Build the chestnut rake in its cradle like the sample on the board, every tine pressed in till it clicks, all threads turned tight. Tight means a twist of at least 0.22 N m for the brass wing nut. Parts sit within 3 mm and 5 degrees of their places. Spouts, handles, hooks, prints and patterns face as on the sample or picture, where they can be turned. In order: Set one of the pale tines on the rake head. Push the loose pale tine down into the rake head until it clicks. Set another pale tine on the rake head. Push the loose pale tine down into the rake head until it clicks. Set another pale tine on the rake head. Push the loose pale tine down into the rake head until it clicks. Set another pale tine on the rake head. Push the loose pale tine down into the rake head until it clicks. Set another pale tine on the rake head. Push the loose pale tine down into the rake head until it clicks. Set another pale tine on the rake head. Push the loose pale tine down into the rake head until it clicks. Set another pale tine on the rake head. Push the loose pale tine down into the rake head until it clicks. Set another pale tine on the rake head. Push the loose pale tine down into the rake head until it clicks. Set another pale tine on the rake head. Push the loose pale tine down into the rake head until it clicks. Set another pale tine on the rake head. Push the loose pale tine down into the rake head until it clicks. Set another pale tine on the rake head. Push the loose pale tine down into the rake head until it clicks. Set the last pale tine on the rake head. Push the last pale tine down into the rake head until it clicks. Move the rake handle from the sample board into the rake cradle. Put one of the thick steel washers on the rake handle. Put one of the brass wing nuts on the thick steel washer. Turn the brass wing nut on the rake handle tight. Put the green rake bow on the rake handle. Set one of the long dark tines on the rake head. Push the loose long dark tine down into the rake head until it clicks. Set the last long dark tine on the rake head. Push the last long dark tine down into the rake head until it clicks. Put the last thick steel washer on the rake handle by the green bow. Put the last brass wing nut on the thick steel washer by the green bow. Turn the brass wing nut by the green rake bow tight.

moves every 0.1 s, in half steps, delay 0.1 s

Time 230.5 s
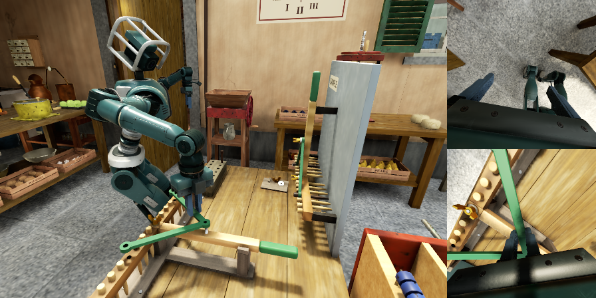C522 R484612393500600500579500562017e416538421 L445581636501600500529500404110e392552684

R501508502
R500510500
R500512500
R500516500
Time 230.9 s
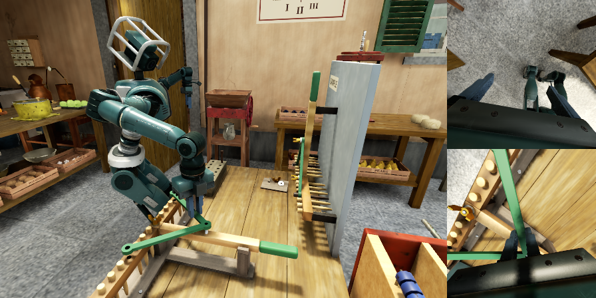C522 R484615393500600500579500562017e417538421 L445581636501600500529500404110e392552684

R500522500
R500524500
R500522500
R500514500
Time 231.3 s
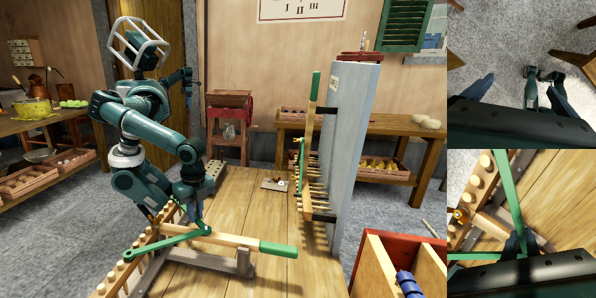C522 R484619393500600500579500562017e418539421 L445581636501600500529500404110e392552684

hold
hold
R500504500500500500519
hold
hold
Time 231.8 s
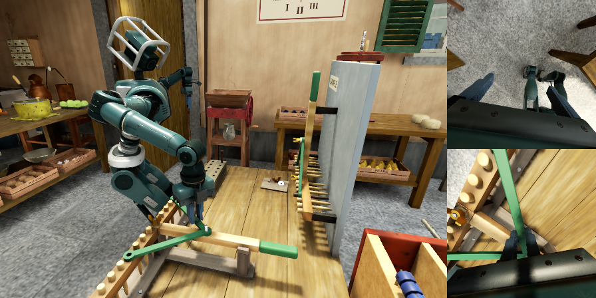C522 R484619393500600500579500562022e418539421 L445581636501600500529500404110e392552684

hold
R500496500499500498465
R500474500
R501450506500496500500
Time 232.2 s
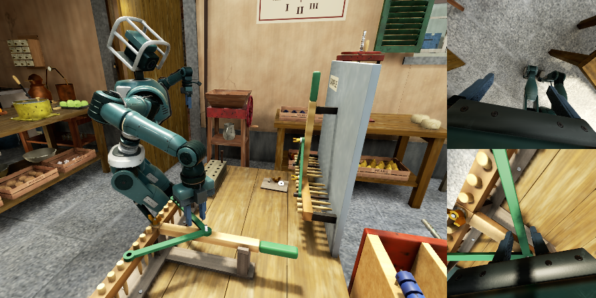C522 R484619394500600500579500562029e417539421 L445581636501600500529500404110e392552684

R502438530500486500510e480486504
R505440557500474500500e476490504
R507460571500468500500
R510484577500464500500
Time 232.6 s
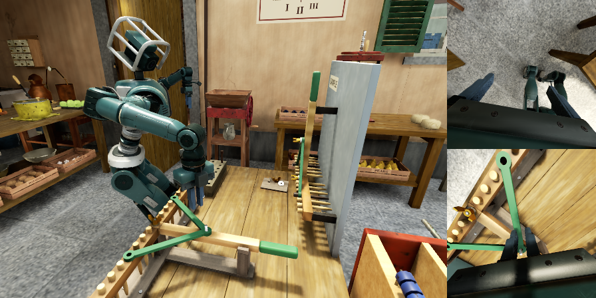C522 R485607402501600500570500571025e413536422 L445581636501600500529500404110e392552684

R511498578501462502500
R511502580501462502500
R511502580500462500500
R509502579500464500500
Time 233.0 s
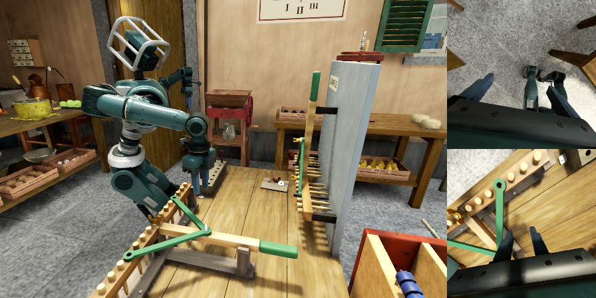C522 R487606418500600499547500588034e413535422 L445581636501600500529500404110e392552684

R509500579503464501500e511512495
R511500578503462501500
R511500578502462499500
R510502581500464500500
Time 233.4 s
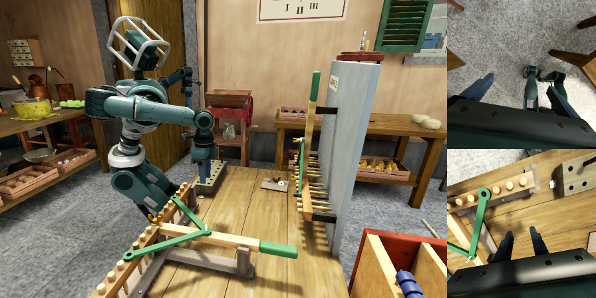C522 R489606435500600500521500598034e417537421 L445581636501600500529500404110e392552684

R511500580500464500500
R511500580500462500500
R511500578500462500500
R509500579500464500500
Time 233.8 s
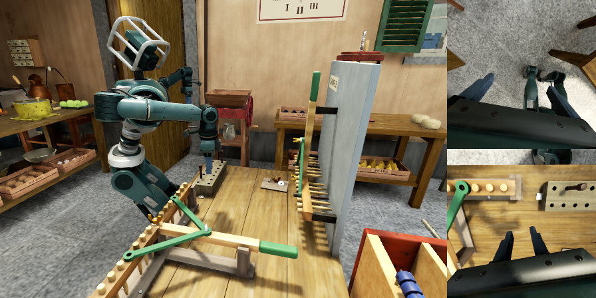C522 R491606453500600500494501600034e425541420 L445581636501600500529500404110e392552684

R510500581503464501500
R509502579501462502500
R511502578500462500500
R511500580500462500500
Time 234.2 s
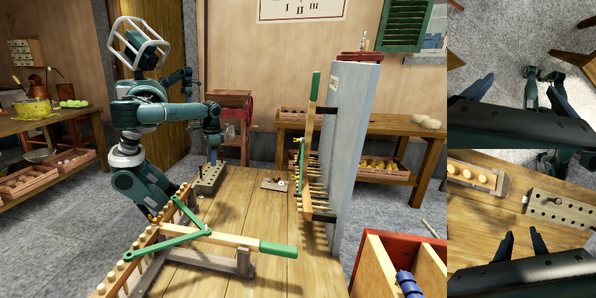C522 R493606470500600500466500594034e438548421 L445581636501600500529500404110e392552684

R511500580500464500500
R510500581502464499500
R511500578502462499500
R511500578500462500500
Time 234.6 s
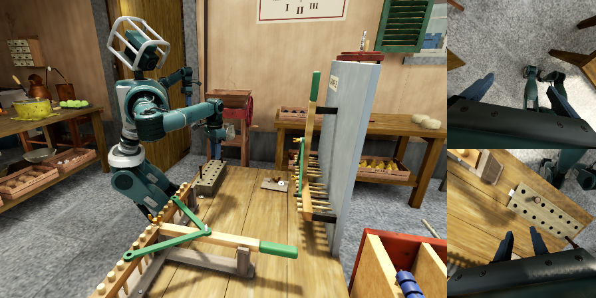C522 R495606487500600500442500582034e454558426 L445581636501600500529500404110e392552684

R511500578500462500500e578542547
R510500581501464502500e575536552
R510500581500464500500
R509502579500462500500
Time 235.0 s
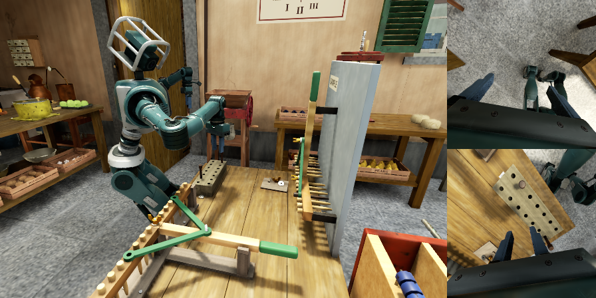C522 R497606506500600500420500560034e470567438 L445581636501600500529500404110e392552684

R511502578500462500500
R511500578500464500500e558506566
R510506577500464500500e551492561
R508514568502468499500e541486552
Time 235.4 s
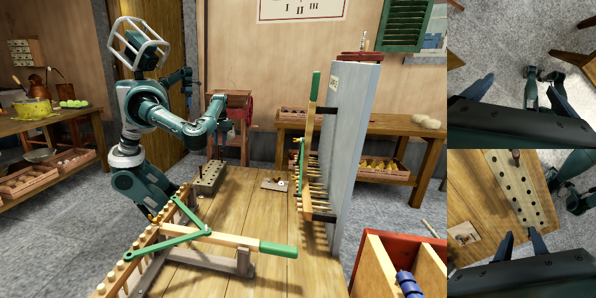C522 R499606521500600499408500539034e483569452 L445580636501600500529500404110e392552684

R506528548502478499500e524498535
R503536527500488500500
R500528511500494500500
hold
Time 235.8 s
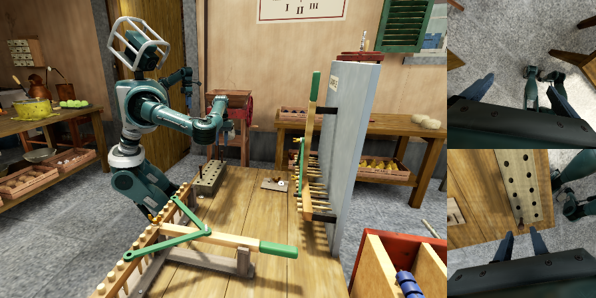C522 R500612530500600499403500525034e487570457 L445581636501600500529500404110e392552684

hold
hold
R500500500
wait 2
R502518499
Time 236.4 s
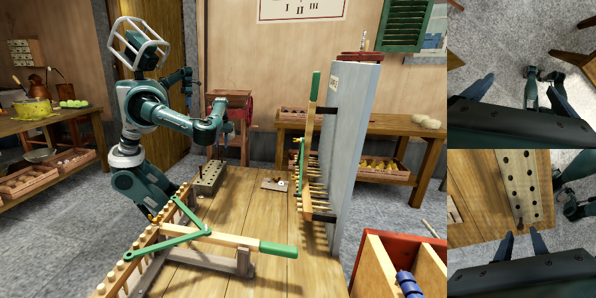C522 R500612530500600500403500524034e486570457 L445581636501600500529500404110e392552684

R502534499
R504542498
R502538499
R501524497
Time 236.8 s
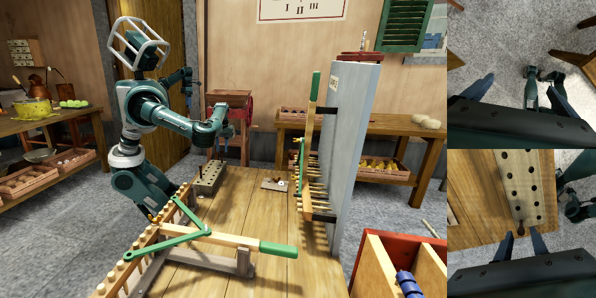C522 R501621530500600500403500524034e485573456 L445581636501600500529500404110e392552684

R499510498
R500502500
R501500502500500500466
hold
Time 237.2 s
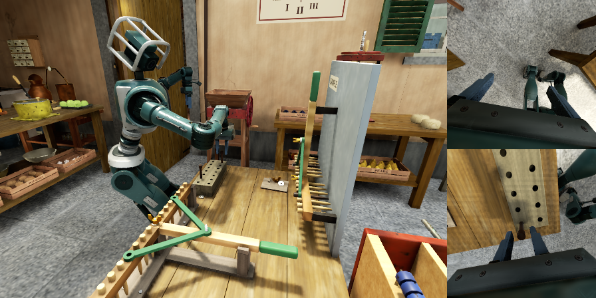C522 R501622530500600500403500524033e485574456 L445581636501600500529500404110e392552684

R500498500
hold
hold
hold
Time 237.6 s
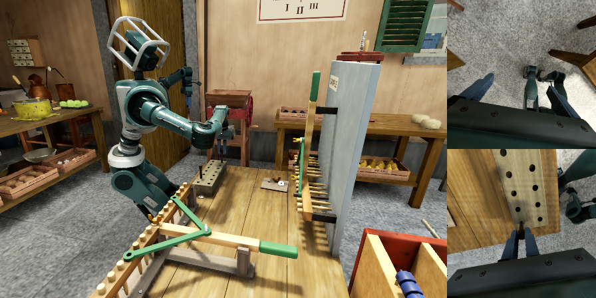C522 R501621530500600500403500524014e485574456 L445581636501600500529500404110e392552684

R500496500
R500474500
R500448500
R500420500
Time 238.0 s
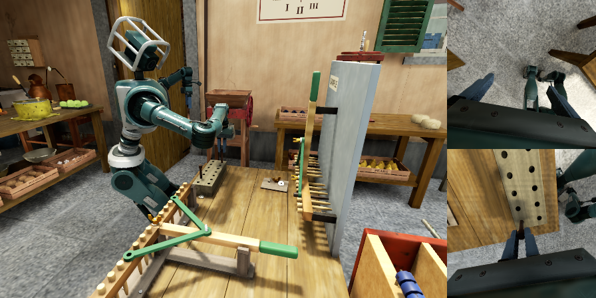C522 R501616530500600500403500524014e486572456 L445581636501600500529500404110e392552684

R500398500e514448507
R497390493e510418498
R494394481501500502500e499408483
R485410456e476426460
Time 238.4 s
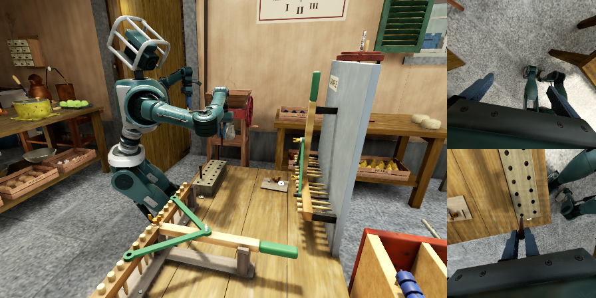C522 R500594528501600500403501524014e487557456 L445581636501600500529500404110e392552684

R477430429e457460438
R470460408e438484425
R468484398
R466498395
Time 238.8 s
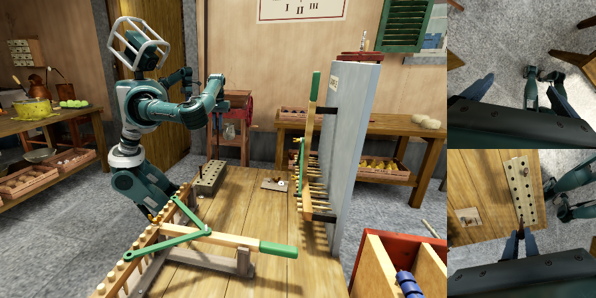C522 R494584510500600500403500524014e475551440 L444581636501600500529500404110e392553684

R466498395
R464500394
R464500394
R466500395e377502449
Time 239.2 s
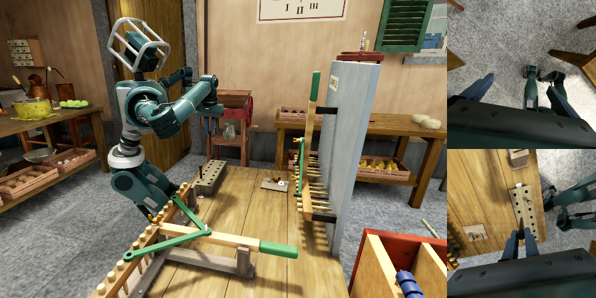C522 R487584487500600500403500524014e452554425 L445581636501600500529500404110e392553684

R468500394e373500460
R466500393
R466502395e377498484
R466500395500500500500e376482496
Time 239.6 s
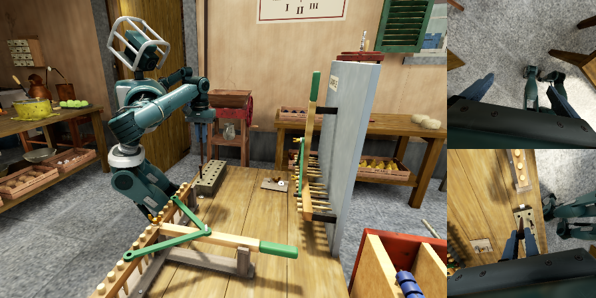C522 R480584464500600500403500524014e425554419 L445581636501600500529500404110e392552684

R466500395e381464507
R466500395e390448518
R466498393e404446525
R466498393e424464525
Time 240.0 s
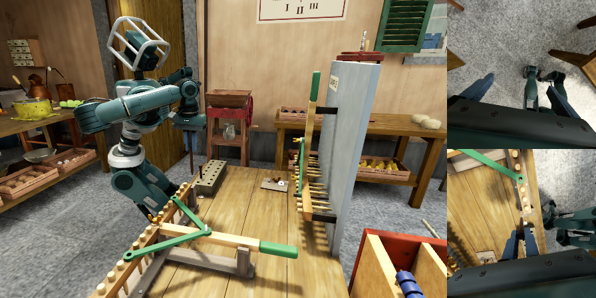C522 R473584442500600501403500524014e401544422 L445580636501600500529500404110e392552684

R466500395e445486520
R466500395e458502514
R466500395
R466502395
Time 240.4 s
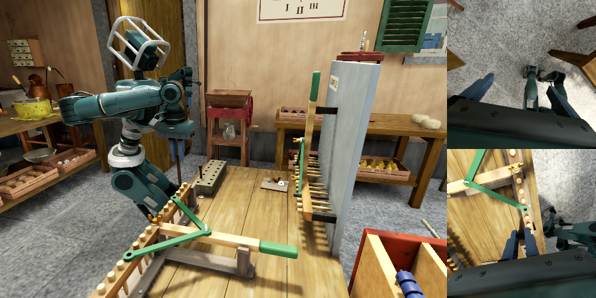C522 R466584419500600501403500524014e392543426 L445580636501600500529500404110e392552684

R466502395
R466500395
R466500395e504504498
R466500395e513504494
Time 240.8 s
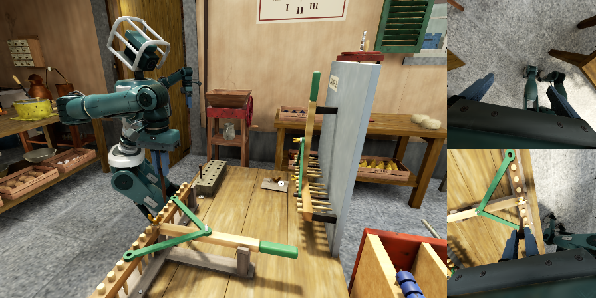C522 R458584396500600501403500524014e391543426 L445581636501600500529500404110e392552684

R466500395e522504490
R466500395
R470502397
R473504405
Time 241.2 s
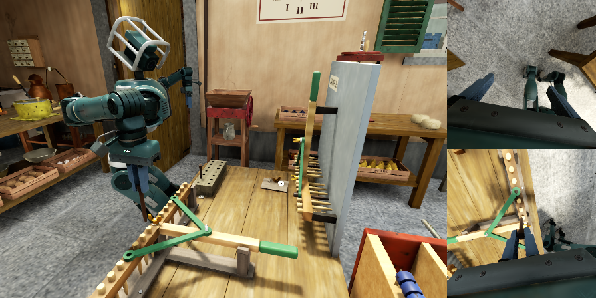C522 R451584374500600501403500524014e397543424 L445581636501600500529500404110e392552684

R477508418497500499500
R484522444
R492534466
R500526485
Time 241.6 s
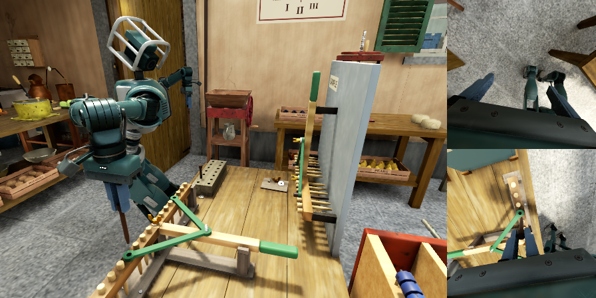C522 R447589360500600500403500524014e404544422 L445581636501600500529500404110e392552684

hold
hold
hold
hold
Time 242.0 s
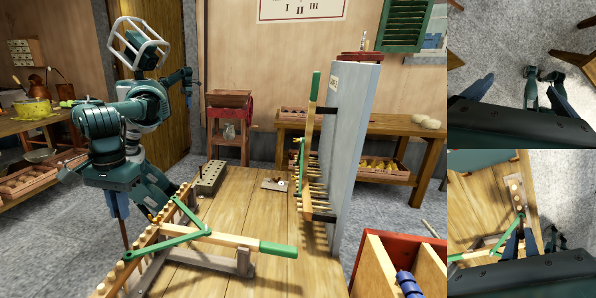C522 R447589360500600500403500524014e404544422 L445581636501600500529500404110e392552684

R502512499
R502524499
R503528501
R503530501
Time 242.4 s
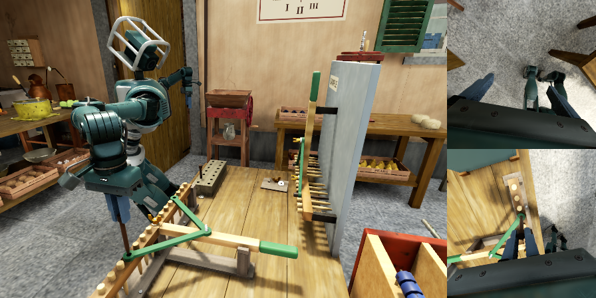C522 R447593360500600500403500524014e404546421 L445581636501600500529500404110e392552684

R500538500
R500548500
R500548500e498526496
R500542500500500500510
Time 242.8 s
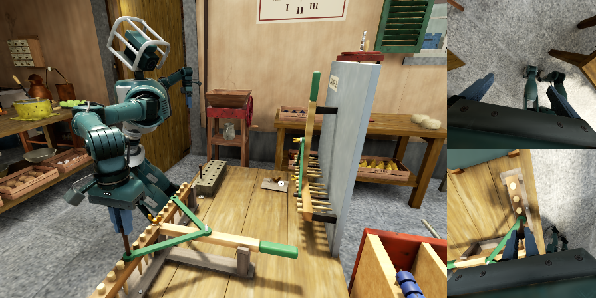C522 R447604360501600500403500524014e403550421 L445581636501600500529500404110e392552684

R500526500500500500509
hold
hold
R500496500
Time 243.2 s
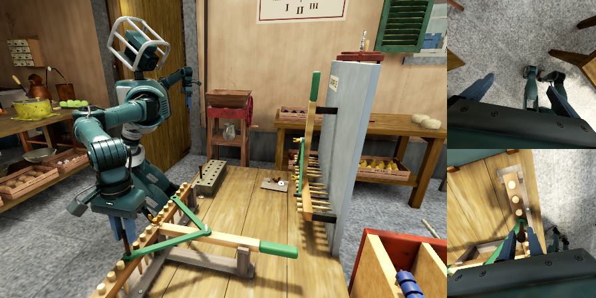C522 R447606360501600500403500524023e403551421 L445581636501600500529500404110e392552684

R500484500
R500468500
R500460500
R501464502
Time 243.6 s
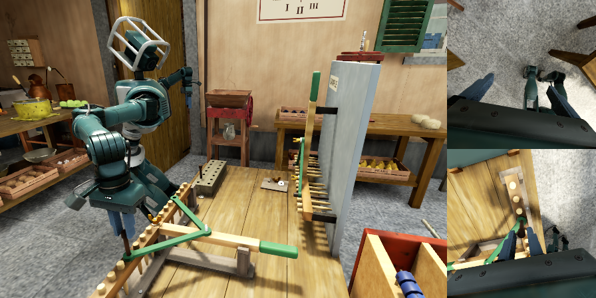C522 R447600360501600500403500524023e403549421 L445581636501600500529500404110e392552684

R503478501
R500492500
hold
R500502500500500500477
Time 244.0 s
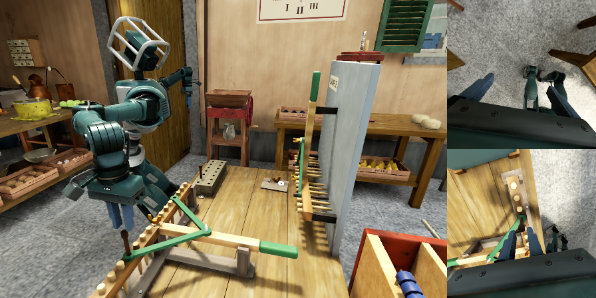C522 R447597360500600500403500524023e404548421 L445581636501600500529500404110e392552684

R500500500
R500500500
hold
hold
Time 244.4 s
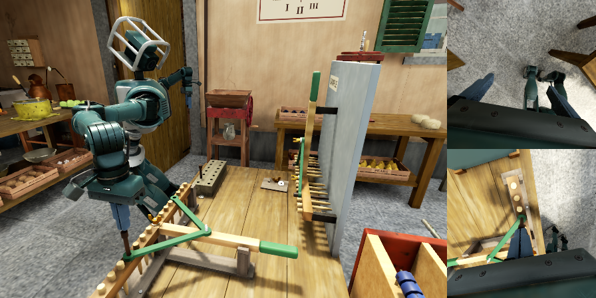C522 R447597360500600500403500524000e404548421 L445581636501600500529500404110e392552684

hold
R500504500
R500520500
R500540500
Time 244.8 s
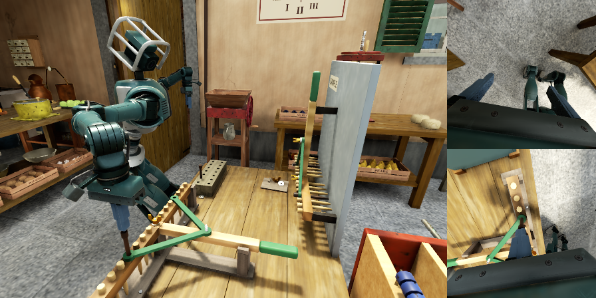C522 R447599360500600500403500524000e403548421 L445581636501600500529500404110e392552684

R500552500
R500560500
R501570497
R501568497e501532497
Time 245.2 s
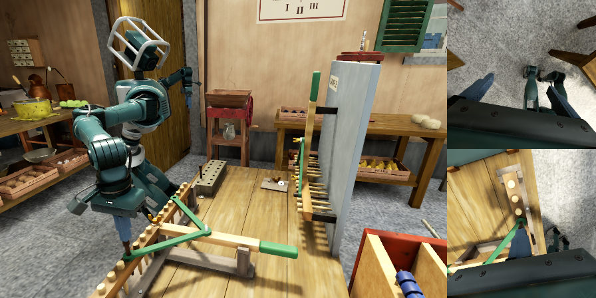C522 R447609360501600500403501524000e403552421 L445581637501600500529500404110e392552684

R502556499
R502544499
hold
hold
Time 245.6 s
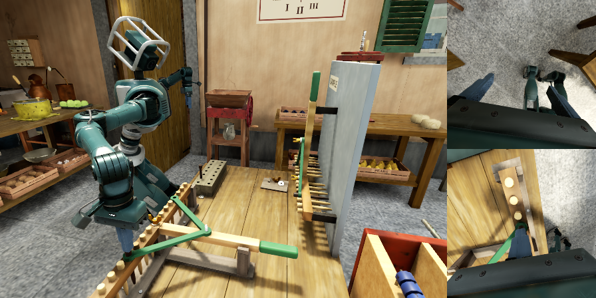C522 R447614360501600499403501524000e403555421 L444581637501600500529499404110e392552684

R501528497
hold
R502524499
R503504503
R506478513503500501534
R514458546
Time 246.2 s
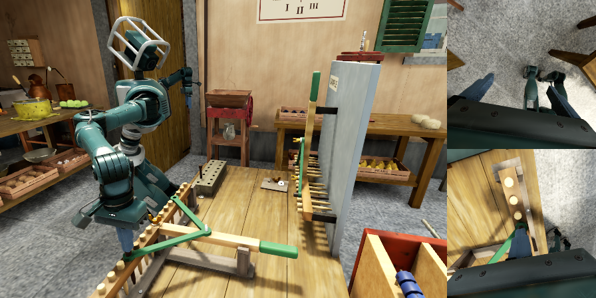C522 R448613361500600500403500524000e402553421 L445581636501600500529500404110e392552684

R518452580
R522470600e444486521
R527490606e452496519
R529498610501500502500e462500517
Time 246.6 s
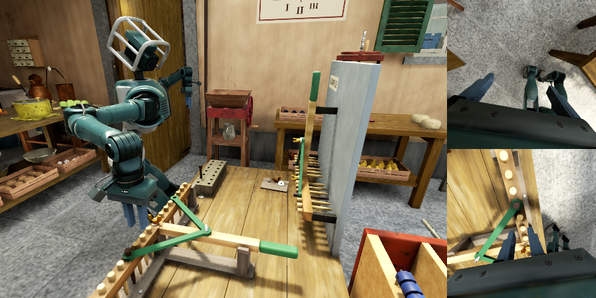C522 R452606381500600500403500524034e391550425 L445581636501600500529500404110e392553684

R527500611e471498513 Le496496502
R526500609e478498510
R526500609e485498506
R527502611
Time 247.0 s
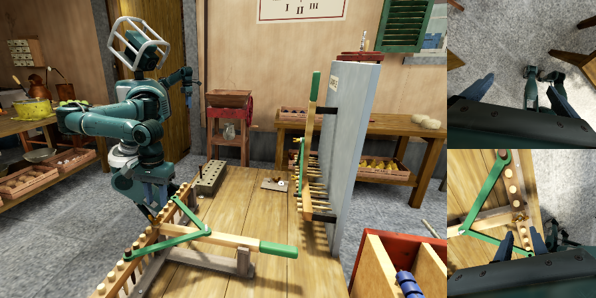C522 R458606404499600500403499524034e386549427 L445580636501600500529500404110e392552684

R529500610
R529500610
R529500610e522502490
R527500611e531506486
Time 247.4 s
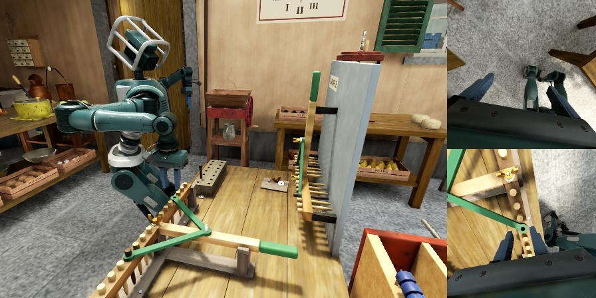C522 R463606424499600500403499524034e389548426 L445581636501600500529500404110e392552684

R527500611e545506482
R529500610e556500479
R528502608501500502500e570504476
R526502609
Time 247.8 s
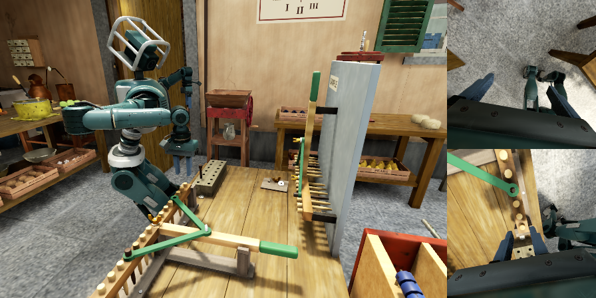C522 R469606448499600500403499524034e400549422 L445581636501600500529500404110e392552684

R528500608
R526500609
R526500609
R523506597
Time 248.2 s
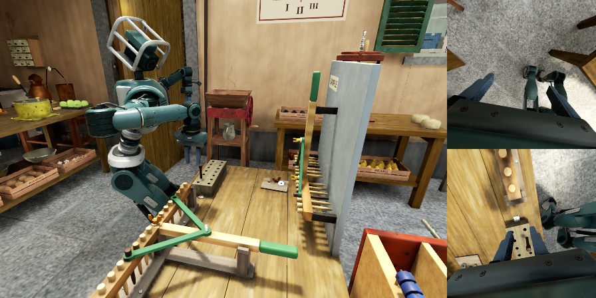C522 R474606471498600500403499524034e424551419 L445580636501600500529500404110e392552684

R520514581
R513528553
R507538530
R501528513
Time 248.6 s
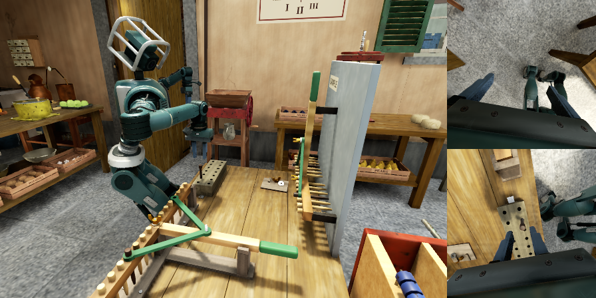C522 R478611487498600500403498524034e441553421 L445581636501600500529500404110e392552684

hold
hold
hold
hold
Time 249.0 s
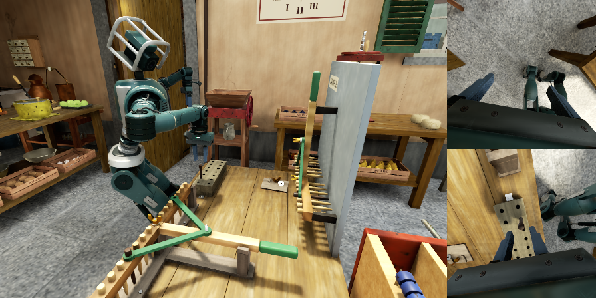C522 R478612487498600500403498524034e441554421 L445581636501600500529500404110e392552684

hold
R501518497
R501536497
R499542498
R500538500
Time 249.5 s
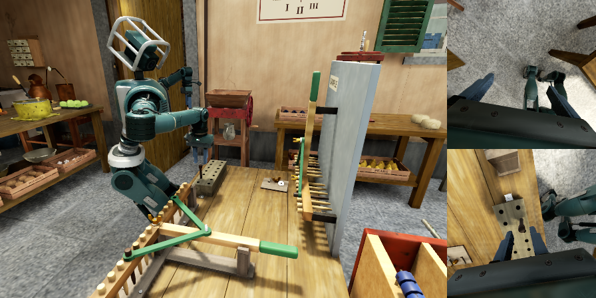C522 R478618487498600500403498524034e442554422 L445581636501600500529500404110e392552684

R500524500
hold
hold
R500500500500500500466
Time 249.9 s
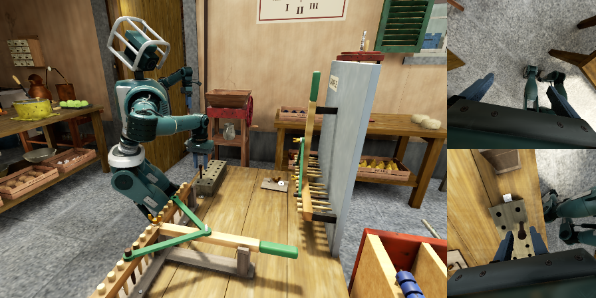C522 R478621487498600500403498524034e442554422 L445581636501600500529500404110e392552684

hold
hold
hold
hold
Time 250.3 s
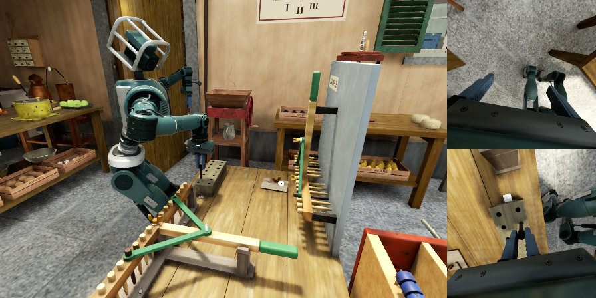C522 R478622487498600500403498524014e442554422 L445581636501600500529500404110e392552684

hold
R502496499
R502476499
R500450500
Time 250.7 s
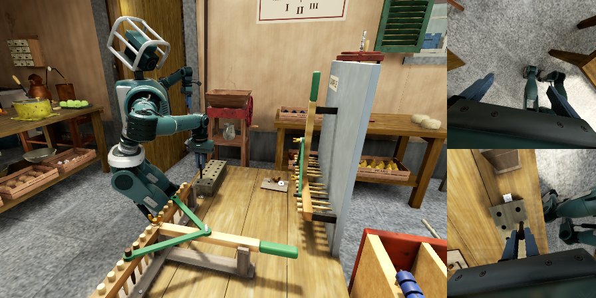C522 R478620487498600500403498524014e442554422 L445581636501600500529500404110e392552684

R500422500
R500404500
R498394495
R495396485
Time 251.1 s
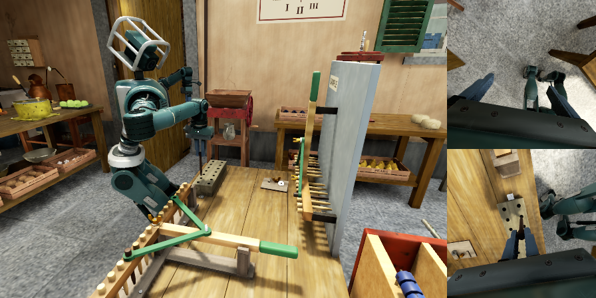C522 R478600486499600500403499524014e441553421 L445581636501600500529500404110e392552684

R489410461500500500500e473502492
R483428437e442506488
R478454416
R476478401500500500500e385496492
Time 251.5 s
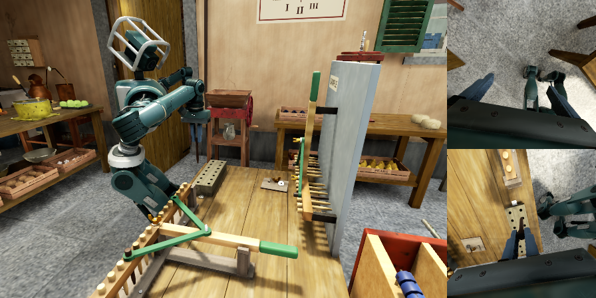C522 R475585474499600501403499524014e429554419 L445581636501600500529500404110e392552684

R474494398e372474502
R474500396e375458514
R475500395e386448524
R475500395e402448530
